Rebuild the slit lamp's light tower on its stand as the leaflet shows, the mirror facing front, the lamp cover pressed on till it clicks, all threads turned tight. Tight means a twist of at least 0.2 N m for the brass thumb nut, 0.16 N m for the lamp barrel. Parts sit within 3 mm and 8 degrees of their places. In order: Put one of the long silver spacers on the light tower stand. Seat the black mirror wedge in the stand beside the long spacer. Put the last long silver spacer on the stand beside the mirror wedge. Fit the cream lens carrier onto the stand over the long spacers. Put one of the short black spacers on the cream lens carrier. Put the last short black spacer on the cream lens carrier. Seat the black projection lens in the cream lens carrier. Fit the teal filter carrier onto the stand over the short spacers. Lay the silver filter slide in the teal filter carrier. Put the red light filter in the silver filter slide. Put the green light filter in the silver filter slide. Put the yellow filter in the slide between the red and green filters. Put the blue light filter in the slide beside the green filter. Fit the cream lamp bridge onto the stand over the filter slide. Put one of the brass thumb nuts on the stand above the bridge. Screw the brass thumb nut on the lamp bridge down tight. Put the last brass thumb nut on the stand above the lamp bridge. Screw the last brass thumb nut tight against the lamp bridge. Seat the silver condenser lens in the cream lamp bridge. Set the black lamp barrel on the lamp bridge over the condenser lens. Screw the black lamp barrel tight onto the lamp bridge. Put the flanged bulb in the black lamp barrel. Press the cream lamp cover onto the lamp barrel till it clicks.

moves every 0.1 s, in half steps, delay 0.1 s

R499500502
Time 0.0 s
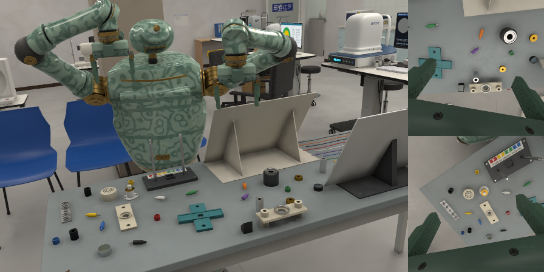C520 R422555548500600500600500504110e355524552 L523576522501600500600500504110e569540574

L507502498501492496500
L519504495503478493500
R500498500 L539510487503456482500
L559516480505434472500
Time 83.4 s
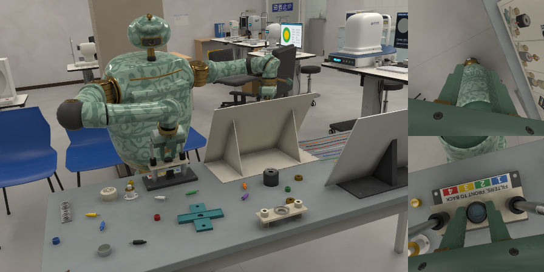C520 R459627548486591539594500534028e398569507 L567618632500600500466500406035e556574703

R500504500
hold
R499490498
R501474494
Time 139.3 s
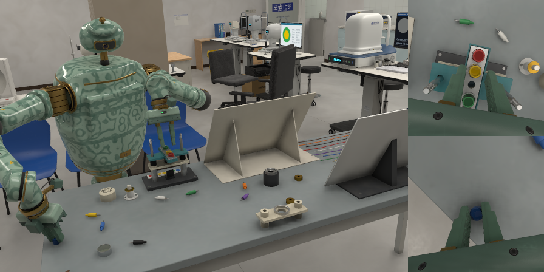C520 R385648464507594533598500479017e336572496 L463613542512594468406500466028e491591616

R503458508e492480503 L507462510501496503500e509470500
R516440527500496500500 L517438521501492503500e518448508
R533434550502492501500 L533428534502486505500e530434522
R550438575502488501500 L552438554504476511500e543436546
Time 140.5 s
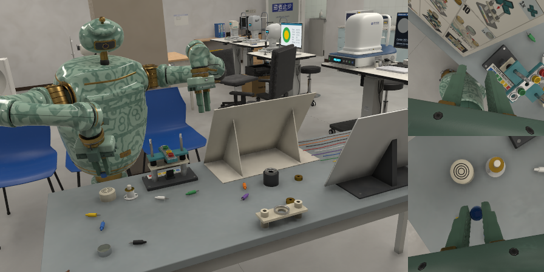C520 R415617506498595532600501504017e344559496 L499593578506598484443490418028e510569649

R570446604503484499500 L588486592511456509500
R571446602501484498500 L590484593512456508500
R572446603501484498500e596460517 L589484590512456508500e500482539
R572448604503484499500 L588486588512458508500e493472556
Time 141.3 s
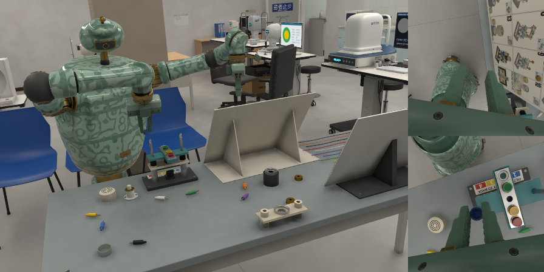C520 R444600547490594531596501527017e381547502 L532588612500600499498499400028e510559676

R550580569503490499500
R535574549503492499500
R521552531
R511528516 L498498499
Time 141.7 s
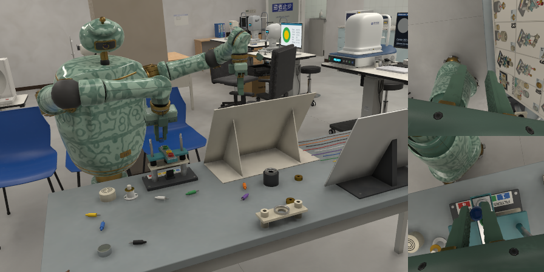C520 R453614559487594532594501534017e397554508 L534588614500600500500500400028e509558677

R502510505501500498500
hold
hold
R502504501
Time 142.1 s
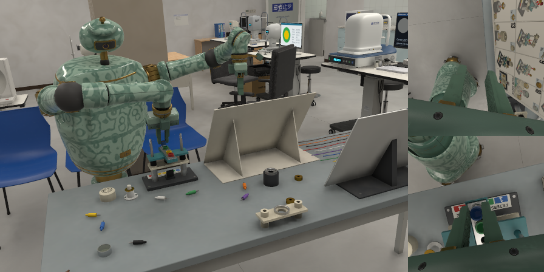C520 R454616560488594532594500534017e398556508 L534588613500600500500500400028e509558677

R502508501
R502514501
R500516500
R500512500
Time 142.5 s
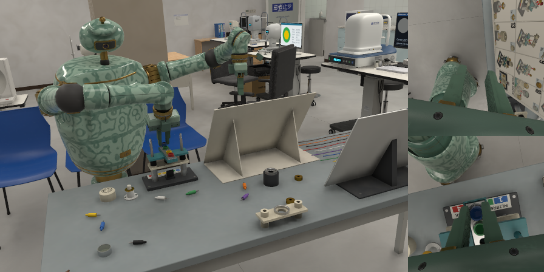C520 R455618560488594532594500534017e399557508 L534588613500600500500500400028e509558676

hold
hold
hold
R500500500500500500512
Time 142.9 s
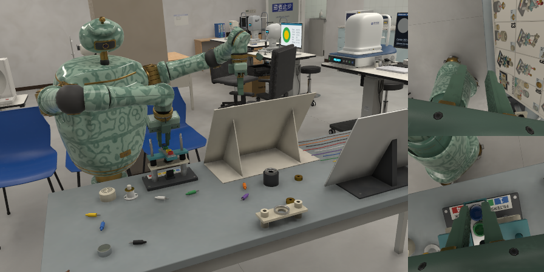C520 R455619560488594532594500534017e399558508 L534588613500600500500500400028e509558676

hold
hold
hold
R499492497
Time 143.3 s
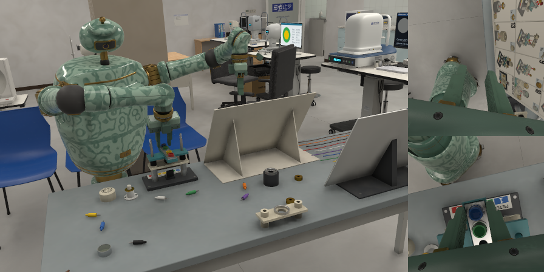C520 R455619560488594532594501534029e399558508 L534588613500600500500500400028e509558676

R501482494
R501474494
R500472496
R502478496
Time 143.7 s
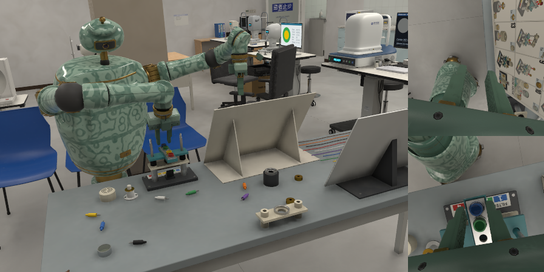C520 R455616559488594532594500534029e399556508 L534588613500600500500500400028e509558676

R501488498
hold
hold
R499498502 Le498494504
R499490502e497488503 L497488501e496482505
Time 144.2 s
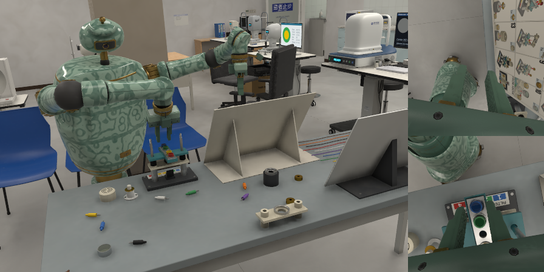C520 R455614559488594532594500534029e398555508 L534588613500600500500500400028e509558676

R497476501499500497500e495476506 L498474504498500499500e492470503
R497458501e491464511 L497456503e488456503
R497450503e492460512 L494450504e487448499
R499446502e494458513 L497446501e488448497
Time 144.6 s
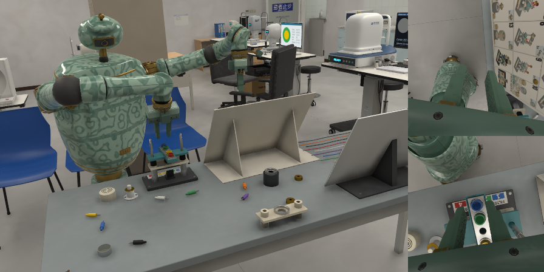C520 R455609559489594532594500534029e397551509 L534583614500600500500500400028e508552677

R500456500e495464511 L500456500e491458496
R500462500e495466511 L500462500e491462496
R497462501e495464511 L498462499e491460496
R497462501e495464511 L497460501e491460496
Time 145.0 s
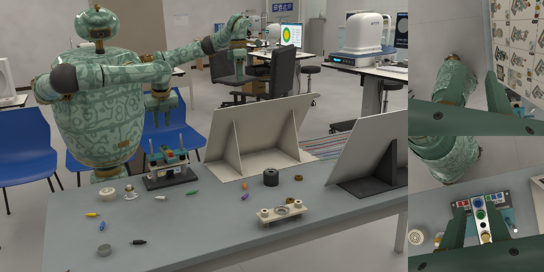C520 R455599559489594532594500534029e396542512 L533573614500600500500500400028e506542676

R498462499e495464511 L500460500e490460498
R500458500e496460514 L500458500e491458496
R500456500e496456514 L500456500e491454496
R500454500e496454514 L500454500e491452496
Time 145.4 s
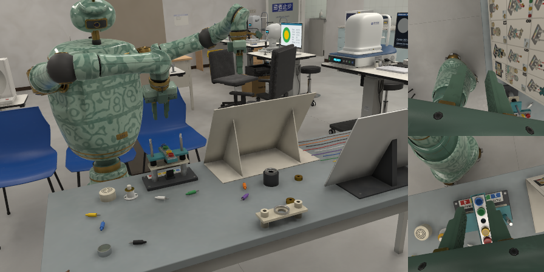C520 R455591559489594532594500534029e395534514 L533565614500600500500500400028e504534676

R500460500e497460512 L500460500e492454494
R500470500500500500500e498466510 L501472498e495464498
R500486500
L500496500500500500500
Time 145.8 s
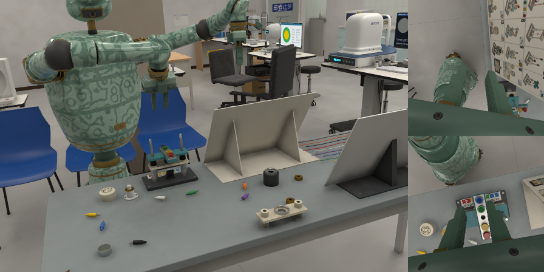C520 R455583559488594532594500534029e394525517 L534557613500600500500500400028e502524675

hold
R500496500500500500500
hold
hold
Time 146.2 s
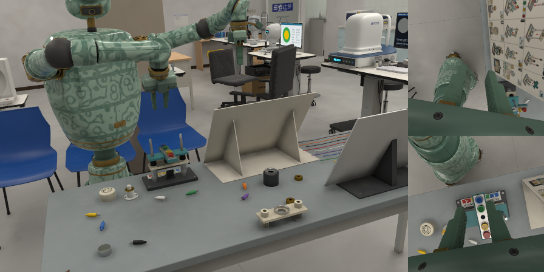C520 R455583559488594532594500534029e394525517 L534557613500600500500500400028e502524675

R500490500
R500480500
R499462502
R497446501
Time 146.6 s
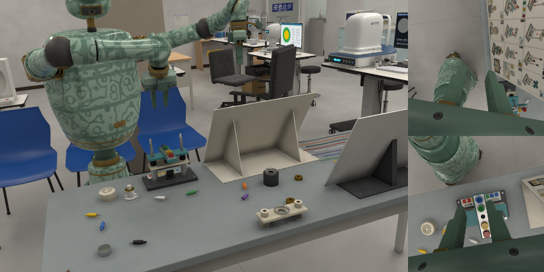C520 R455581559488594532594500534029e394524517 L534557613500600500500500400028e502524675

R497446501
R499460502
R499478502
hold
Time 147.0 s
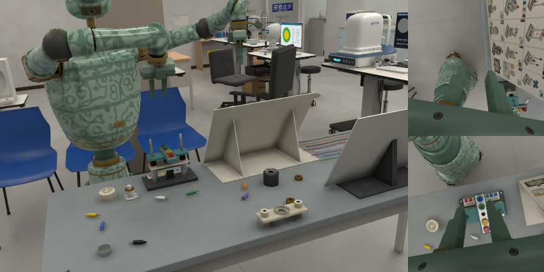C520 R455571559488594532594500534029e394519518 L534557613500600500500500400028e502524675

hold
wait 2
B502501500
B503503501
B505504502
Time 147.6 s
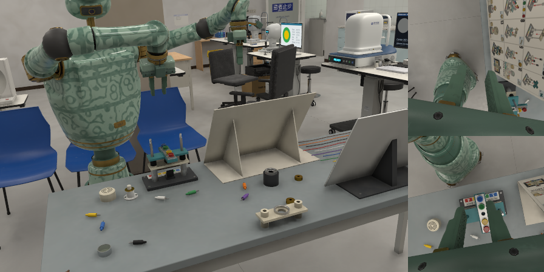C520 R455570559488594532594500534029e394519519 L534557613500600500500500400028e502524674

B507506502
B509507502
L500500500 B510508503
B512510504
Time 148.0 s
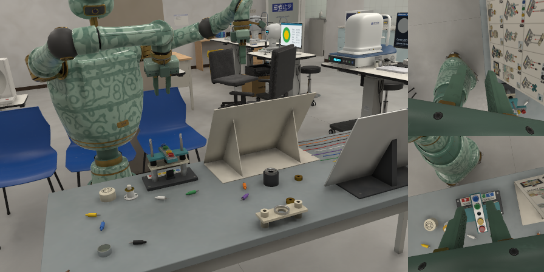C520 R459570559488594532594500535029e398519519 L538557614500600500501500400028e505524675

B513512504
B515512504
B516513504
B518515505
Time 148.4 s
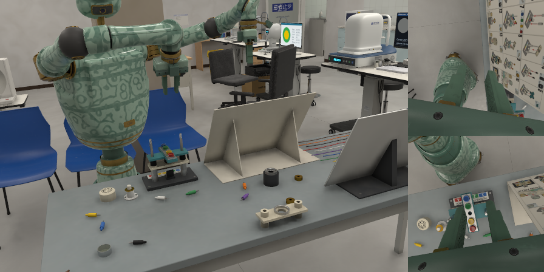C520 R467570560488594532593500536029e406519519 L545557616500600500502500400028e512524677

B519516505
B520516506
B521517506
B522519507
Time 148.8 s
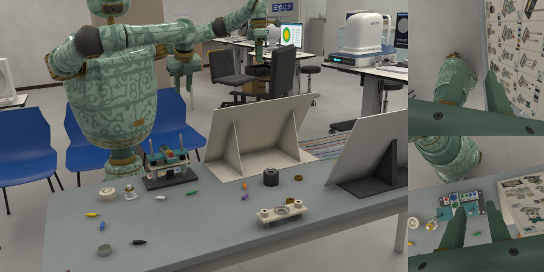C520 R478570562487594532593500537029e418519519 L555557619500600500503500400028e521524679

B523520507
B524520507
B525520507
B525521507
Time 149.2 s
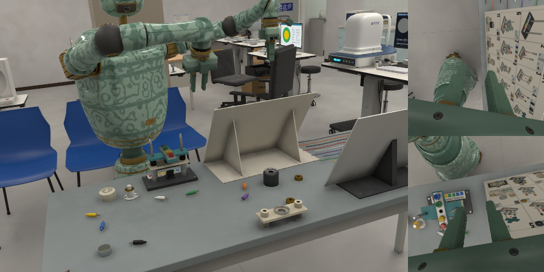C520 R492570564487594531592500539029e433519520 L568557623500600500505500400028e533524682

B526522507
B526522508
B526522508
B527522508
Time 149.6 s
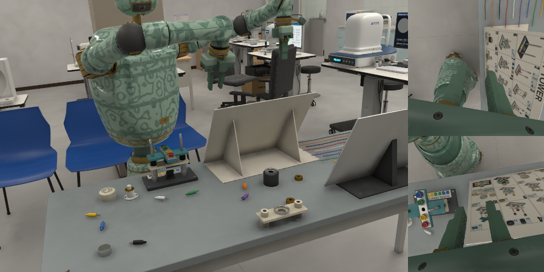C520 R508570566486594531591500541029e449519522 L582557627500600500508500400028e546524685

B527522507
B526522507
B526522508
B526522508
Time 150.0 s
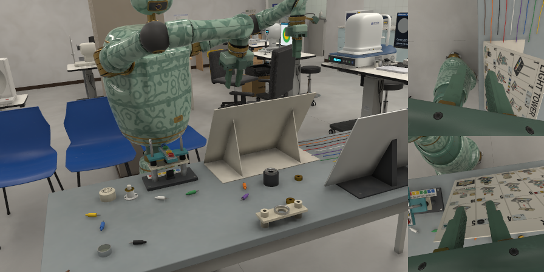C520 R523570569485594531590500543029e466519524 L597557631500600500510500400028e559524689

B526522508
B526522507
B525521507
B524520507
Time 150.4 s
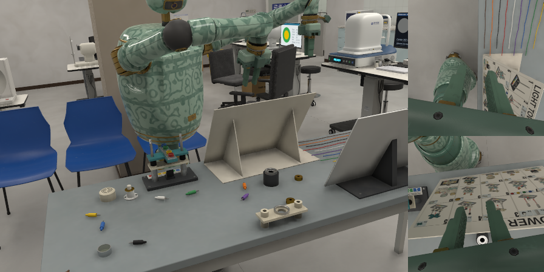C520 R539570573485594531589500545029e482519526 L611557636500600500512500401028e572524693

B523519507
B523519506
B522518506
B520517506
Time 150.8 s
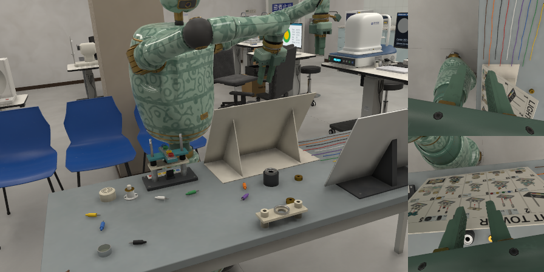C520 R553570576484594530588500547029e497518528 L623557641500600500514500401028e583524697

B519516506
B518515505
B517514505
B515513504
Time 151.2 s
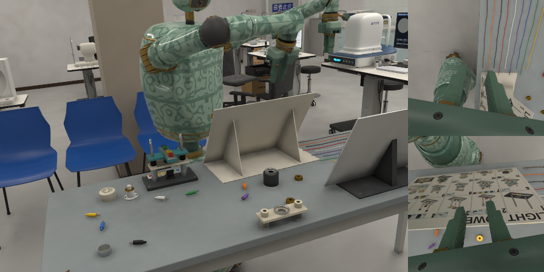C520 R564570579483594530588500548029e510518530 L634557645500600500516500401028e593524701

B514511504
B512510504
B511509503
B509508502
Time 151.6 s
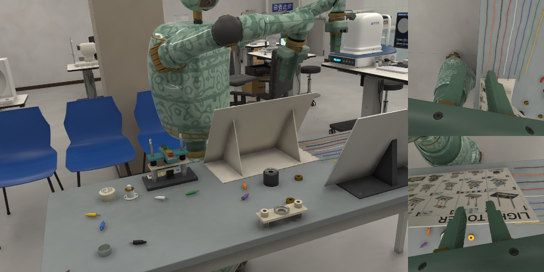C520 R573570581483594530587500549029e518519532 L641557648500600500517500401028e600524703

B508506502
B506505502
B504503501
B502502501
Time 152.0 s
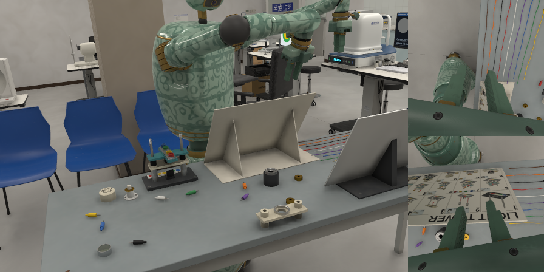C520 R577570583483594530587500550029e523518532 L646557650500600500517500402028e604524705

hold
hold
hold
R493500481497508501537
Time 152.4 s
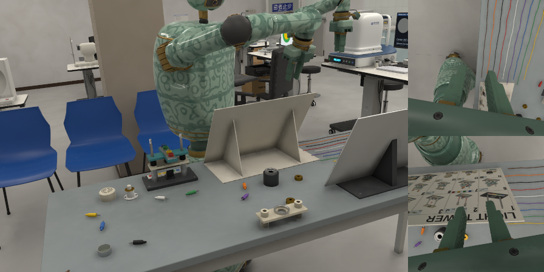C520 R578570583483594530587500550029e524519533 L646557650500600500518500402028e604524705

R488500458493518503500
R478500422488534507500
R469502392484546509500
R466516378484552509500
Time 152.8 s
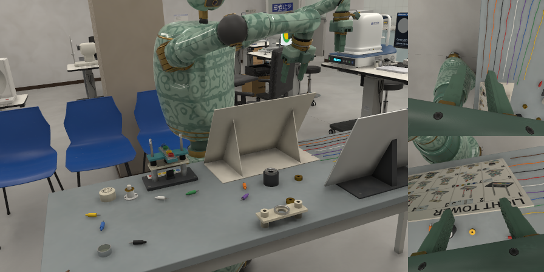C520 R576571575484595527592504538066e520518528 L646557650500600500518500402028e604524705

R466536378483552508500
R467556384484550506500
R470568391484548506500
R471574393487548505500
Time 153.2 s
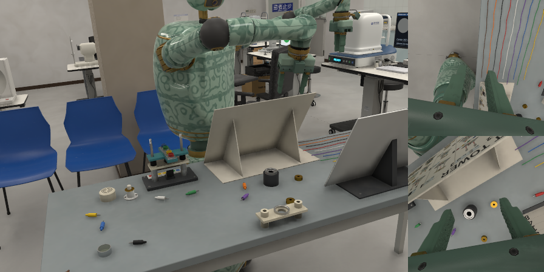C520 R569578550488597521599512501066e507520518 L646557650500600500518500402028e604524705

R471574393486548503500
R469576392486548503500
R471574393486548503500
R471576393487548501500
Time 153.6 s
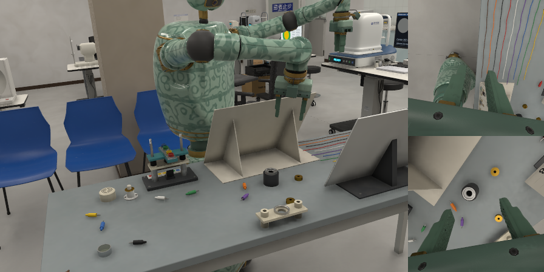C520 R563593528491598516593513466066e497527512 L646557650500600500518500402028e604524705

R472574394488546499500
R472574394488546499500
R472574394488548499500
R474574393488548497500
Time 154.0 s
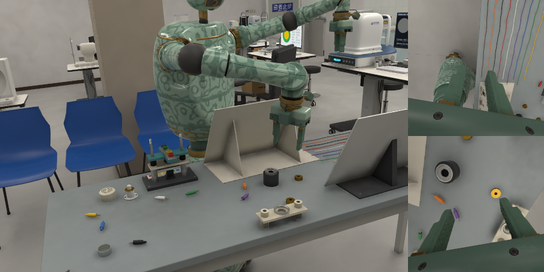C520 R557609506494599510576511436066e491536509 L646557650500600500518500402028e604524705

R474574393488548497500
R474572396489548495500
R476568404491544496500
R481552424492534497500
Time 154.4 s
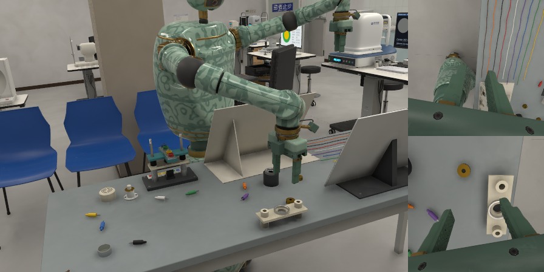C520 R550625484498600504549504413066e490545508 L646557650500600500518500402028e604524705

R489534452495522497500
R497514476495510497500
hold
R500498500498500499500
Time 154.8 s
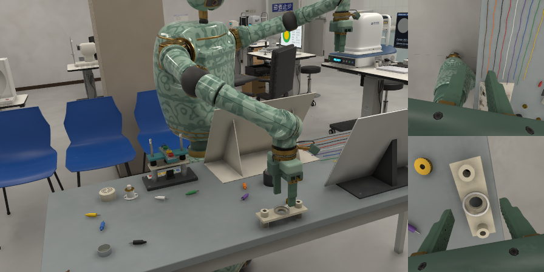C520 R547633472500600501533501406066e492551509 L646557650500600500518500402028e604524705

hold
hold
R502500501
R499510502
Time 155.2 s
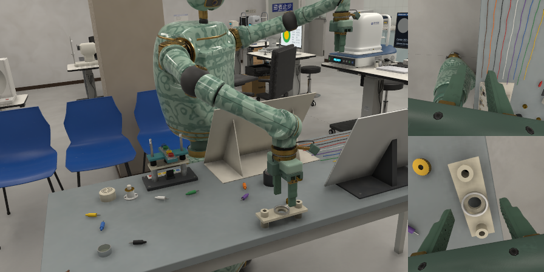C520 R547633472500600500533500406066e492551509 L646557650500600500518500402028e604524705

R498530503
R495544504
R496548502
R497540501
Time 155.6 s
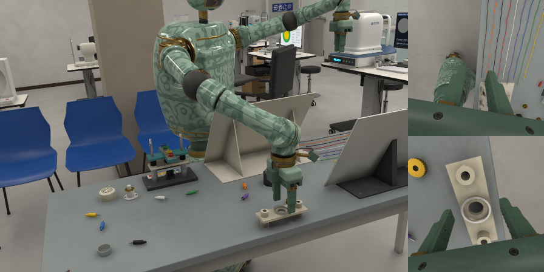C520 R546640473500600500533500406066e493554510 L646557650500600500518500402028e604524705

R499526502
R500514500
hold
R500500500500498500500
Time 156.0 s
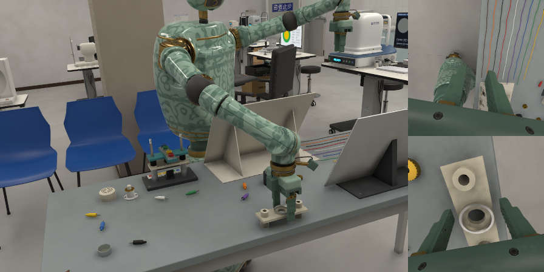C520 R546645473500600500533500406066e495558512 L646557650500600500518500402028e604524705

hold
R499498502500500500460
R499498502500500500460
R498500499500500500460
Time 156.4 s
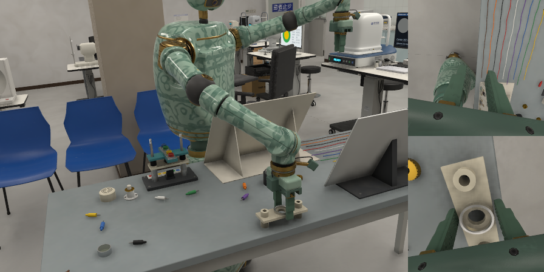C520 R546645473500600500534500406047e495558512 L646557650500600500518500402028e604524705

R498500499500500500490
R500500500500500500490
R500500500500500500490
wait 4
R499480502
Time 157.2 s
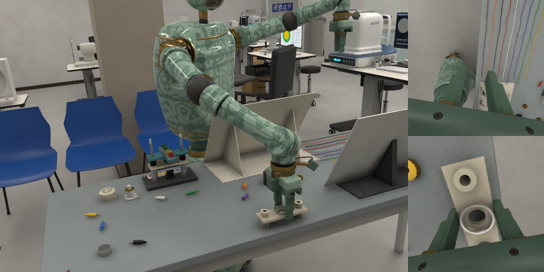C520 R546645473500600500534500406048e495558512 L646557650500600500518500402028e604524705

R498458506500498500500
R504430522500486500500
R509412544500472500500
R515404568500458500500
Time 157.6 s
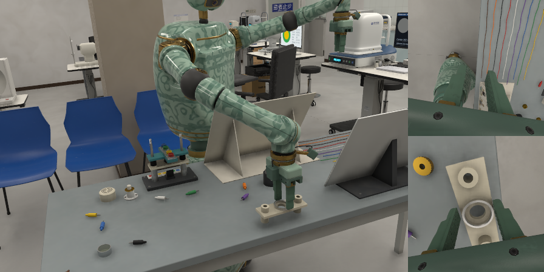C520 R547635476500600500540500408049e491553510 L646557650500600500518500402028e604524705

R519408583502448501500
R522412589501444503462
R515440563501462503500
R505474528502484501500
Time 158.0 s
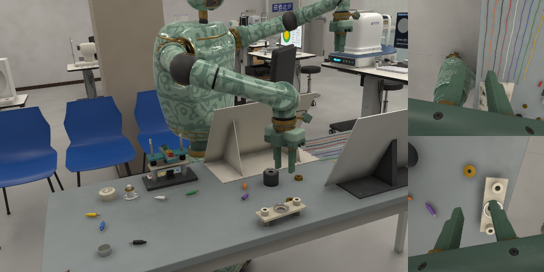C520 R552617492501600499569499428023e485541507 L646557650500600500518500402028e604524705

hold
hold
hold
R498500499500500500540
